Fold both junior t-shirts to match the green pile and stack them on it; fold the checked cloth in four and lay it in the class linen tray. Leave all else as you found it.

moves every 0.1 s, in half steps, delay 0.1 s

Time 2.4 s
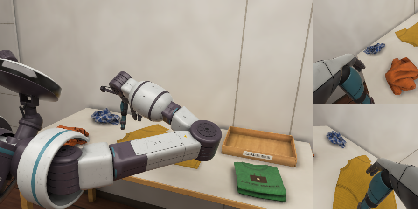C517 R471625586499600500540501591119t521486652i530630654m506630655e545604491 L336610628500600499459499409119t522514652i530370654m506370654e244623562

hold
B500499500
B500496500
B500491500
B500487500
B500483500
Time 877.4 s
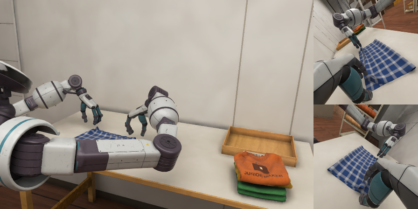C517 R477652621500600500407500538050t521522653i530593655m506593655e511625509 L403652663500600500409500542050t521478653i530406655m506407654e291636626

R500470500 L495470498
R500484500 L499484498
L500494500
R500500500500502500500
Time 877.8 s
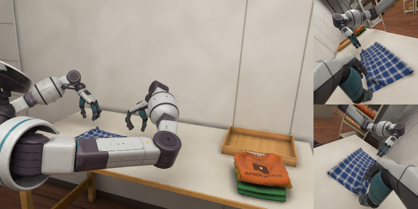C517 R477646621500600500407500538050t521522653i530593655m506593655e511623510 L402646662500600500409500542050t521478653i530406655m506407654e290632626

L500500500
hold
Rt500502500i500498500m500498500 Lt500497500i500502500m500502500
R500500500500504500500t500501500i500499500m500499500 L502500499t500495500i500505500m500505500
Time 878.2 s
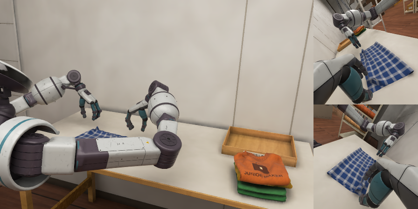C517 R477646621500600500408500539050t521522653i530593655m506593655e512623509 L402646662500600500409500542050t521478653i530406655m506407654e291632626

R498500501500508500500t500506499i500496499m500498499 L504500499t500495500
R498500501500514500500t500501500i500498500m500498500 L504500499t500496500i500502500m500501500
R496500501500520500500i500499500m500499500 L506500498t501490498i500505499m500502499
R496500501500524500500t500506500i500496500m500497500 L508500499500498500500t500499500i500501500m500501500
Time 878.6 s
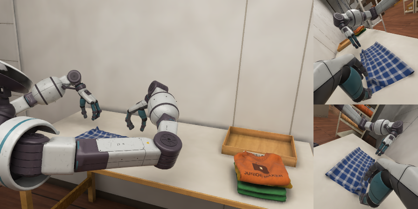C517 R477646622500600500410500544044t521526653i530590654m506591654e512623508 L403646662500600500409500542041t522473653i530411655m506411654e291632626

R496500501500528500500t500501500i500499500m500499500e509494475 L508502499t500502500m500501500
R496500501500530500500t500502500i500499500 L507502497
R496500500500530500500t501508498i500494499m500496499 L507502497
R496502500502530499500t500500501i500500501m500499500 L508502499
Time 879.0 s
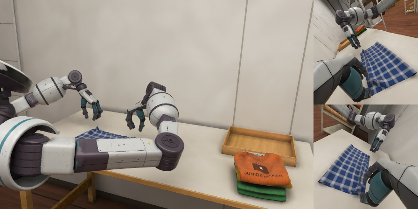C517 R476646622500600499421501561040t521528653i530588654m506590654e514622503 L404646662500600500409500541039t522472653i530412654m506412654e292632626

R496500501503530501500t500498500i500501500 L508502499
R496500501501530502500 L508500499
R496500501500532500500t500498500e508490477 L506502500
R494500502502532499500 L506502498
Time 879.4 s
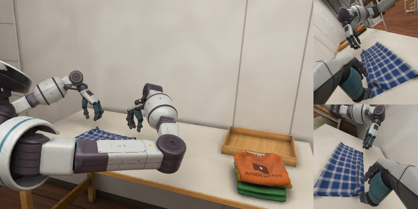C517 R475646622500600499437500578039t521528653i530588654m506588654e515622499 L406647661500600500409500541040t522472653i530412655m506412654e293632626

R494498502502530499500 L506502498
R496498501502530499500 L508502499501500502500
R496500501502530499500 L508504499
R496502501500532500500 L508504499
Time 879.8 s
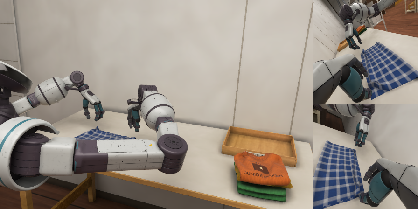C517 R474646623500600499457500591040t521528653i530588654m506588654e516620495 L408647661500600500409500541040t522472653i530412655m506412654e295632627

R496502501500534500500 L506504500
R496504501500536500500 L506506500
R496508501502536499500e502492495 L506506500
R496510501502536499500 L508508499
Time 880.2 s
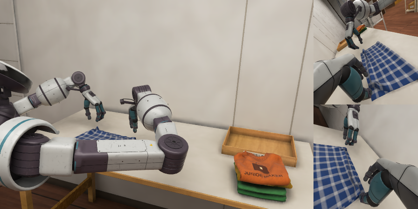C517 R473646623499600499482501598040t521528653i530588654m506588654e517620494 L409648661499600500409499541040t522472653i530412655m506412654e296633627

R496510501500538500500 L506510500
R497512503500536500500 L506512500
R497514503501532497500 L506512500
R496516501499528498500 L506512500
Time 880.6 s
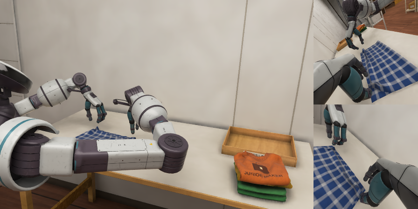C517 R472649623499600500510500600040t521528653i530588654m506588654e517619495 L411650661499600500409499541040t522472653i530412655m506412654e297634627

R496518501500522500500 L504514500
R496520501500516500500 L504516500e495502498
R498522501500510500500 L504520499
R498528501499506498500 L502524499
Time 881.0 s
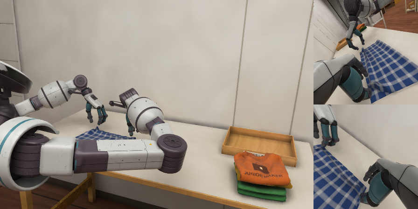C517 R472653624499600500527500596040t521528653i530588654m506588654e516621497 L412653661499600500409499541040t522472653i530412655m506412654e298635626

R500534500499504498500e499508498 L502534499
R498536501500504500500e500508496 L500534500
R500532500 L500532500
R500526500 L500524500
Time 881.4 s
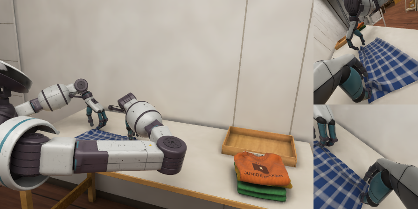C517 R471659624500600500531501595040t521528653i530588654m506588654e516623497 L412660660499600500409499541040t522472653i530412655m506412654e297637626

R500518500 L502516499
L500508500
R500502500 L500504500
hold
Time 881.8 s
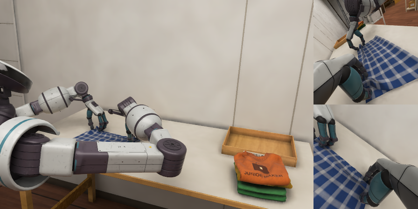C517 R471664624499600500531501595040t521528653i530588654m506588654e516624496 L412664660499600500409499541040t522472653i530412655m506412654e297640625

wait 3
Rt500502500i500499500m500499500 Lt500499500i500501500m500501500
Rt500505500i500496500m500495500 Lt500496500i500505500m500504500
hold
Rt500504500i500496500m500495500 Lt500496500i500505500m500504500
Rt500504500i500496500m500495500 Lt500497500i500505500m500504500
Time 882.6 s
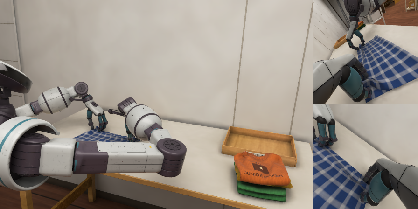C517 R471664624500600500531500595033t522531653i530585654m506585654e516624496 L412664660499600500409499541033t522470653i530416655m506415654e297640625

Ri500496500m500495500 Lt500497500i500505500m500504500
Rt500504500i500496500m500495500 Lt500497500i500505500m500504500
Rt500504500i500496500m500495500 Lt500496500i500505500m500504500
Rt500504500i500496500m500495500 Li500505500m500504500
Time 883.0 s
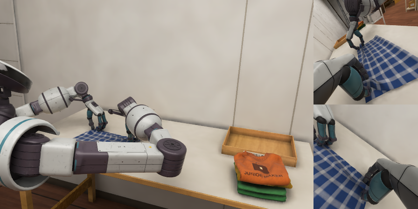C517 R471664624500600500531500595024t522535653i530581654m506579654e516624496 L412664660499600500409499541025t522466653i530422655m506420654e297640625

Rt500504500i500496500m500495500 Lt499496500i500505500m500504500
Rt499504500i500496500m500495500 Lt499496500i500505500m500504500
Rt499504500i500496500m500495500 Lt500496500i500505500m500504500
Rt500504500i500496500m500495500 Lt500496500i500506500m500505500
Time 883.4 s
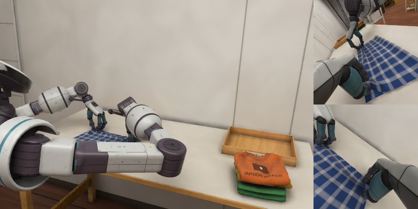C517 R471664624500600500531500595014t522540653i530576654m506573654e516624496 L412664660499600500409499541015t521462653i530427655m506425654e297640625

Rt500504500i500495500m500495500 Lt500496500i500506500m500505500
Rt500504500i500495500m500495500 Lt500496500i500506500m500505500
Rt500504500i500495500m500495500 Lt500496500i500506499m500505500
Rt500505500i500495500m500495500 Lt500496500i500506499m500505500
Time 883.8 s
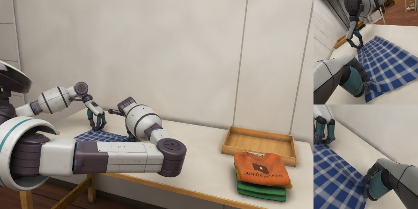C517 R471664624500600500531500595003t521545653i530571655m506567655e516624496 L412664660499600500409499541004t522457653i530434655m506431654e297640625

Rt500506500i500494500m500495500 Lt500495500m500505500
Rt500507499i500493499 Lt500494500m500506500
Rt501506498i500495498m500498499 Lt500497499m500501499
Rt502513497i499490497m500495498 Lt501490497i500507498m501504498
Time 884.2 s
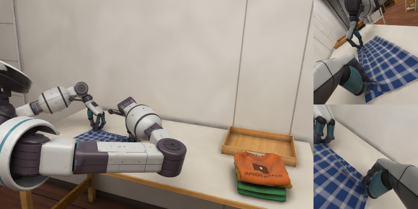C517 R471664624500600500531500595000t520545655i530569656m506562655e516624496 L412664660499600500409499541001t521457654i530436655m505434656e297640625

Rt502518494i499487495m501494497 Lt501484495i499511496m501506497
Rt502520494i499486495m501493497 Lt501480494i499513495m501508497
Rm501494497 Lm500507497
hold
hold
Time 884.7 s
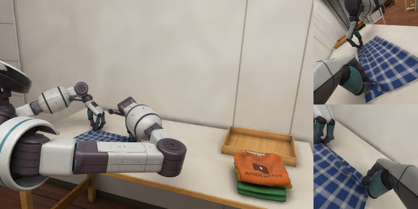C517 R471664624500600500531500595000t520546654i531567655m506562655e516624496 L412664660499600500409499541000t522456654i530437655m506435655e297640625

hold
hold
R499494498506500498500 L499494498
R499488496511500496500 L499490498
R498484494515500494500 L497484499
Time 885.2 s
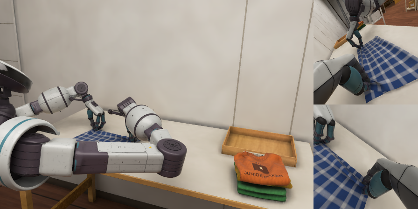C517 R471663624501600502531498595000t520546654i531567655m506562655e516625496 L412663660499600500409499541000t522456654i530437655m505435655e296639625

R496482495517500495500 L497482499
R498482494517502495500 L497482499
R499482496519502494500 L499482498499500498500
R497482497519500493500 L499480498
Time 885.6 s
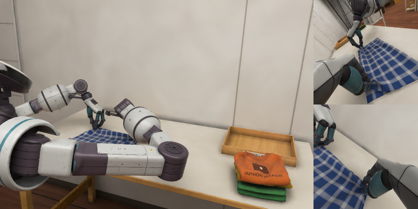C517 R471659623505599515532484594000t520547654i530566655m506562655e517625491 L412659660500600500409500541000t521456654i530437655m505435655e296638625

R498482494519500493500 L499480498
R498482494519500494500e505498474 L499482498
R498482494517500495500 L499482496
R499484496515500494500 L497484499
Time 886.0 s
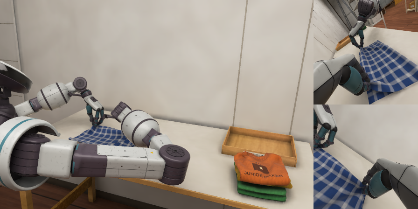C517 R471654623509595529531470590000t520547654i530566655m506562656e518626486 L412655659500600500409500541000t521456654i530437655m505435655e296637626

R499490496511500496500 L497488499
R499494498507500497500
hold
hold
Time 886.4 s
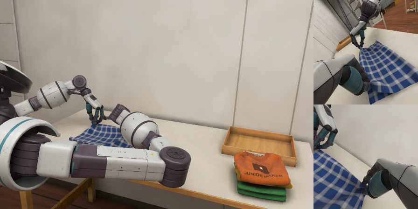C517 R470652622512593536530462588000t520547654i530566655m506562656e518626482 L411653659500600500409500541000t521456654i530437655m505435655e296636626

hold
hold
hold
hold
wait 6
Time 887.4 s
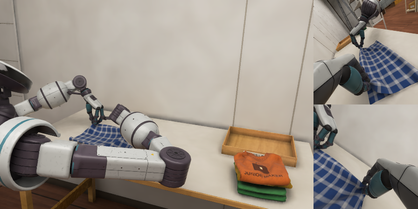C517 R470652623512593536530462588000t520547654i530566655m506562656e518627482 L411653659500600500409500541000t521456654i530437655m505435655e296636626

hold
hold
hold
hold
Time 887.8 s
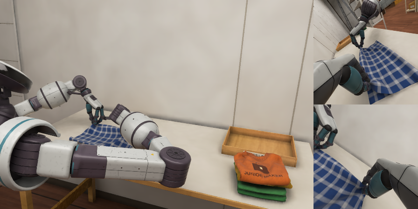C517 R470652623512593536530462588000t520547654i530566655m506562656e518627482 L411653659500600500409500541000t521456654i530437655m505435655e296636626

hold
hold
hold
hold
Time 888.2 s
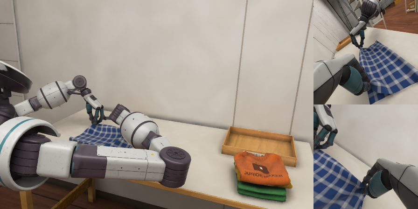C517 R470652623512593536530462588000t520547654i530566655m506562656e518627482 L411653659500600500409500541000t521456654i530437655m505435655e296636626

hold
hold
hold
hold
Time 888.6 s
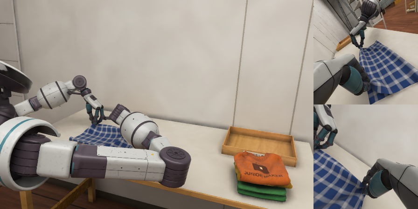C517 R470652623512593536530462588000t520547654i530566655m506562656e518627482 L411653659500600500409500541000t521456654i530437655m505435655e296636626

hold
hold
hold
hold
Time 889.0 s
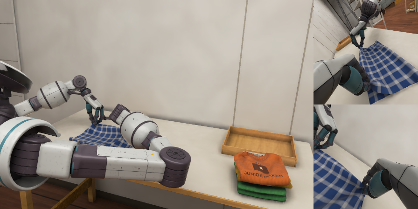C517 R470652623512593536530462588000t520547654i530566655m506562656e518627482 L411653659500600500409500541000t521456654i530437655m505435655e296636626

hold
hold
hold
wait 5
Rt503517494i499489496m500494496 L500498500t501482495i499511496m501505497
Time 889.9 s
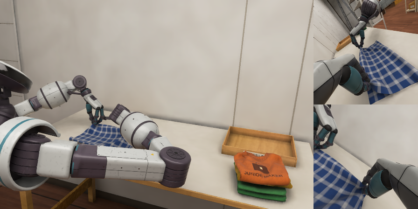C517 R470652623512593536530462588000t520547654i530566655m506563656e518627482 L411653659500600500409500541000t521456654i530437655m505435655e296636626

R501500502498500501500t502506497i499499498m500504498 L498498501t501493497i499501499m500497499
Rt501490499i499516501m500512498 L498498501t500508499i500485501m500483500
R500498500t501481500i499521500m501527502 Lt500516499i499478501m500478499
R498498501t501479500i500520499m500522500 L498498501t500518500i500475499m500481500
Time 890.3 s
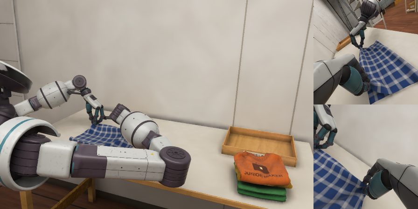C517 R471652623512593535530463588001t520547653i530570655m505567654e518626483 L411653659500600500409500541003t521456653i530435656m505430655e296636626

R500498500498500501500t500487500i500510499m500514500 L497498499t500511500i500485498
R500498500t500496500m500503499 Li500494499
hold
R499498503498498501500 L498498501
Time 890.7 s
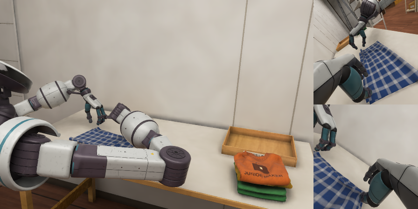C517 R471652623512593534530464588040t521527653i530588654m506588654e518626483 L411653659500600500409500541040t521472653i530412654m505412655e296636626

hold
R501498502498500501500 L498498501502500499500
hold
R500498500 L497500499
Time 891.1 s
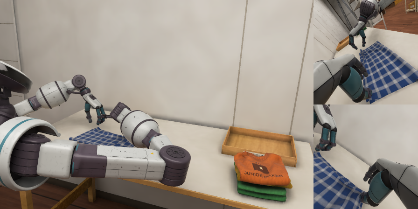C517 R471652623511594533530465589040t521528653i530588655m506588655e518626484 L410652659500600500409500541040t522473653i530412655m505412655e295636626

R500498500498500501500 L497500499
hold
hold
hold
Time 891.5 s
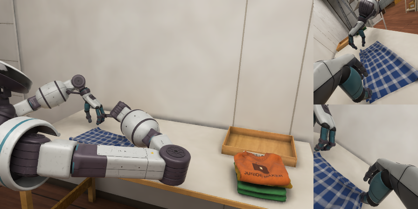C517 R470651623511594532530466589040t521528653i530588655m506588655e518625484 L410652659501600501409500541040t522473653i530412655m505412655e295636626

R504494500496498501500 L498494501e499488503
R508488499493494503500 L494488502
R510484498491494504500 L491484504
R510484498488492503500 L491486504499500503500
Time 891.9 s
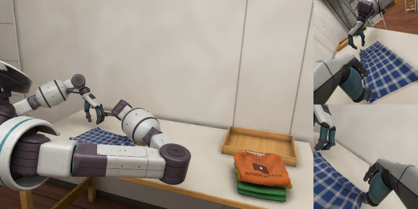C517 R471650623509595530528469591040t521528653i530588655m506588655e518624484 L409651660500600501409500541040t522473653i530412655m505412655e294634626

R509482501486492503500 L491484504
R511482500486492503500 L493484503
R508484499488492503500 L493486503
R507486497491494504500 L493488503
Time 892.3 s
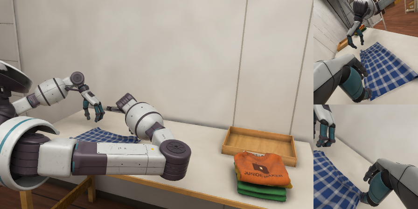C517 R473647622506598521523478595040t521528653i530588655m506588655e519621485 L407648660499600500409499541040t522473653i530412655m505412655e294632626

hold
L498498501
R500500500
hold
